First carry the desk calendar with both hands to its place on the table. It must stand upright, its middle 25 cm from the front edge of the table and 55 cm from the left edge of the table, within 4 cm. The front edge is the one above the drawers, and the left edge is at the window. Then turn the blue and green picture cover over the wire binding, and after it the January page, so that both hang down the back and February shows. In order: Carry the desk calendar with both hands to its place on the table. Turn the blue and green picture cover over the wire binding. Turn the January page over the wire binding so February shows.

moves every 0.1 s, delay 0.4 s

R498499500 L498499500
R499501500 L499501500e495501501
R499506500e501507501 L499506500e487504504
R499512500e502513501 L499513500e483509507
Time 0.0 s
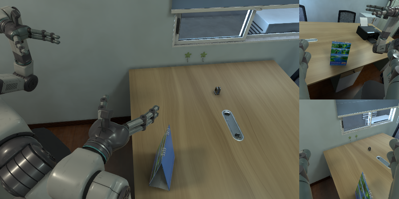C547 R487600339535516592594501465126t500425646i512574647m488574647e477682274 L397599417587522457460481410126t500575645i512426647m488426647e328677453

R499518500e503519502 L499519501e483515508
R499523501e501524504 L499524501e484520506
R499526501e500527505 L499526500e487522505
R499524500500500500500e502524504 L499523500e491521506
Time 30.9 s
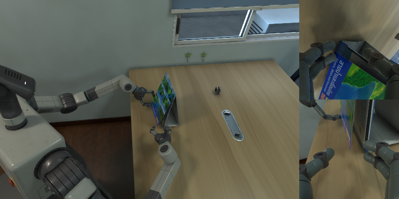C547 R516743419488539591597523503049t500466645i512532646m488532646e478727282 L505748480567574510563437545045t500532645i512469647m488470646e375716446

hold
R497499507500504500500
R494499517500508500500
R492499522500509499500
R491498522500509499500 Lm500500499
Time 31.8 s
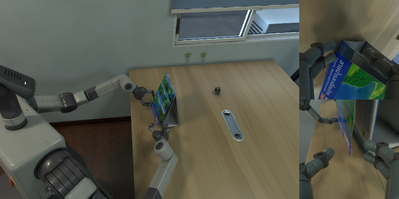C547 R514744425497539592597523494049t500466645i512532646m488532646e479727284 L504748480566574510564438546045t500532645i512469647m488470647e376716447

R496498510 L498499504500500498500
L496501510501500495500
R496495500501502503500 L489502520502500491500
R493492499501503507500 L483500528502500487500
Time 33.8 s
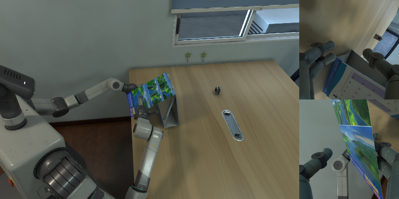C547 R493700435501524597526594477056t500463645i512536646m488536646e474736301 L492748496583554514544421542045t500532645i512469647m488470647e359727447

R527459505503504526500t500497500i500503500m500502500 L503498498500502500500
R530460505502504526500t500498500i500502500 L509497495500504501500
R532464505502504526500t500497500i500503500m500502500 L517497492500505503500
R535469506502504526500t500498500 L522497490501507504500
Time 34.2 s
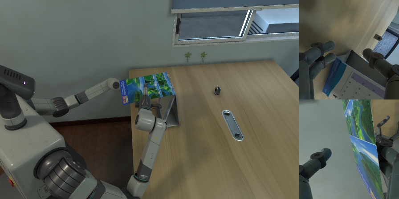C547 R496680436500517599487598483060t500461645i512538646m488538646e476736315 L492748496583554514544421542045t500532645i512469647m488470647e359727447

R538476507501504526500t500498500i500503500m500503500 L522497487501506504500
R541481507500504526500i500502500m500502500e511480527 L520498483501505503500
R541486507500504526500t500497500i500503500m500503500 L516499482
R540490508501504526500t500498500i500501500m500501500 L511500484
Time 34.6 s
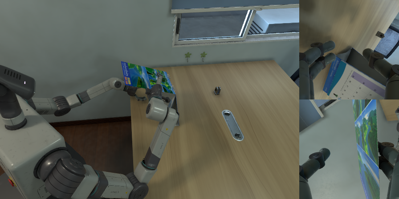C547 R509663439500515599450585487064t500459645i512540646m488540646e483729329 L497748494583555510548422540045t500532645i512469647m488470647e363724448

R536496507500504526500t500497500i500503500m500503500 L506499489
R534502505500504526500i500501500m500502500 L504499491
R530506504500504525500t500497500i500503500m500504500 L501499495
R529508504500504526500t500499500i500501500m500501500
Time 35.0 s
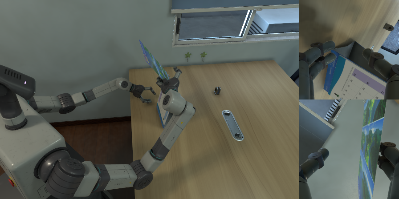C547 R527656442499514599420559491069t500457645i512543646m488543646e488720340 L506748487581559504554423535045t500532645i512469647m488470647e372718447

R528509504500505526500t500497500i500503500m500503500e501491512
R526511504500505526500t500499500i500502500m500501500
R524514504500504526500t500497500i500504500m500503500
R521515502500504526500t500499500i500501500m500501500 L499497499
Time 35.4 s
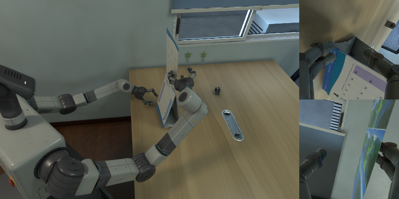C547 R542657445499514599403524495074t500454645i512545646m488545646e491714345 L508748484581559505554423535045t500532645i512469647m488470647e373718446

R519517502500504526500t500496500i500503500m500504500
R517517502500504526500t500499500i500501500m500501500
R516517502500504526500t500497500i500503500m500503500 L498498500
R515518502500504525500t500499500i500501500m500501500
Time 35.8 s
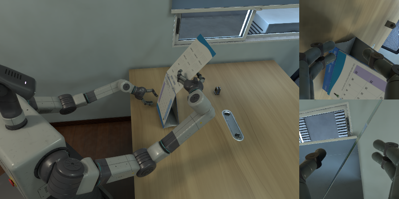C547 R554662447499514599401486501079t500452645i512548646m488547646e492711349 L508749484581559505554423535045t500532645i512469647m488470647e373719446

R513522500500505526500t500497500i500503500m500503500e498499506
R509527499500505526500t500499500i500501500m500501500
R505530498500504526500t500498500i500502500m500502500
R503530497500504526500t500499500i500501500m500501500
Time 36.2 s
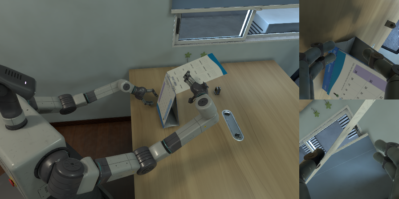C547 R563670448498514599415448506083t500449645i512550646m488549646e492709350 L509748484581559505554423535045t500532645i512469647m488470647e373719446

R501531497500504525500i500502500m500502500
R499533496500504525500i500501500
R496535487500503524500e489514497
R493535477500503522500
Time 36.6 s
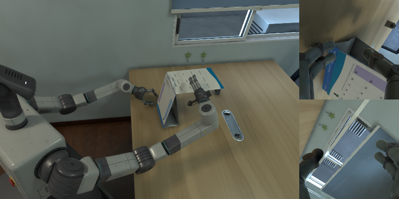C547 R568682448499514599442420511087t500447645i512551647m488551646e490711351 L508748484581559505554423535045t500532645i512469647m488470647e373719446

R494526466500502515500
R498514459
R500504468
R499500487
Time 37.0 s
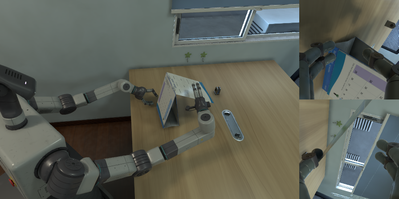C547 R568697445499514599476404513089t500446646i512553647m488553647e486717350 L508748484581559505554423535045t500532645i512469647m488470647e373719446

hold
hold
R496500498499499491500t500501500i500499500m500499500
R493502496499497481500t500503500i500497500m500497500
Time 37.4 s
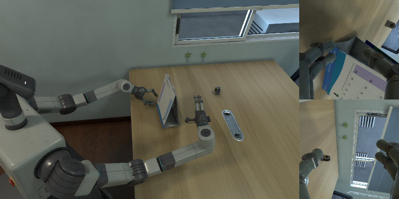C547 R567706431500514599490401514089t500446646i512553647m488553647e483725342 L508748484581559505554423535045t500532645i512469647m488470647e373719446

R491504495499495473500t500504500
R489505494499494467500t500511500i500492500m500492500e497505495
R489505494498493465500t500503500i500497500m500496500e496506495 Le505500497
R488506494498493465500t500503500i500495500m500495500
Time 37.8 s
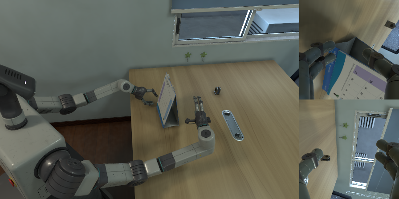C547 R567706430499514599485402514089t500446646i512553647m488553647e483725342 L508748484581559505554423535045t500532645i512469647m488470647e373718446

R489505494498494464500t500496500i500499500m500498500
R489505494498494464500t500501500i500497500m500497500
R489504494499493465500t500502500
R489505494499493464500t500504500i500496500m500496500e495506492
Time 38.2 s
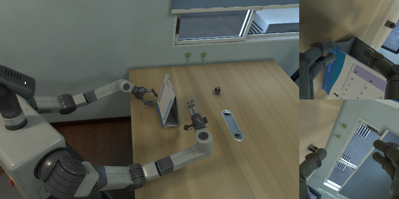C547 R563709428498517599443419512076t500454646i512547647m488547646e481728338 L508748484581559505554423535045t500532645i512469647m488470647e373719445

R488507494498493464500t500512499i500490499m500490499e493507492
R486507495498493465500t500503500i500496500m500496500e492507491
R484507495498493465500t500503500i500497500m500497500e492507490
R482509496498492464500t500501500
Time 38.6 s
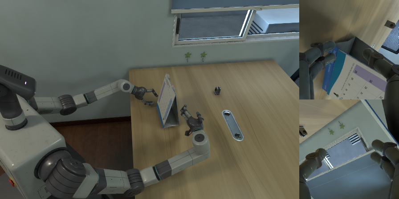C547 R559712425498519598409459507074t500453646i512545647m488544646e479732333 L508748484581559505554423535045t500532645i512469647m488470647e373719445

R480510497498491465500t500501500
R480510497498490466500t500502500i500498500m500498500
R480510497497490465500t500503500i500497500m500497500
R480510498497491464500t500510499i500493500m500493500e490507490
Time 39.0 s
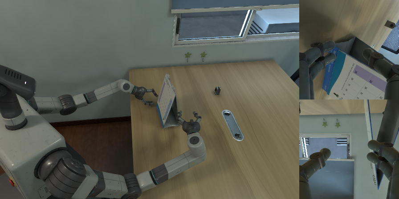C547 R554716423500522597401511497062t500460645i512539646m488539646e475736328 L508748484581559505554423535045t500532645i512469647m488470647e373719445

R480509498498491465500t500501500i500499500m500499500e489507491
R480510498498490465500t500508499i500493500m500493500e490506489
R480510497497490466500t500499500i500499500m500499500e490505487
R480511498497490465500
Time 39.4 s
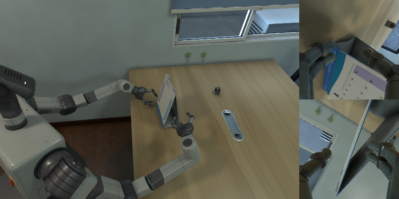C547 R545721422499527596425564481057t500462645i512537646m488537646e469740320 L508748484581559505554423535045t500532645i512469647m488470647e373719445

R480511499498490465500t500497501
R480511500498488466500
R481511501498488467500
R482511501497488466500e494502491
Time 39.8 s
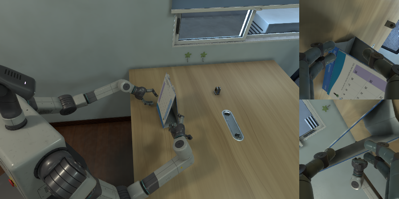C547 R538726421500530596463589472047t500468645i512532646m488532646e465742316 L508748484581559505554423535045t500532645i512469647m488470647e374719445

R481512501497487466500
R482510501498487466500
R482511501498488467500
R483510501497488467500
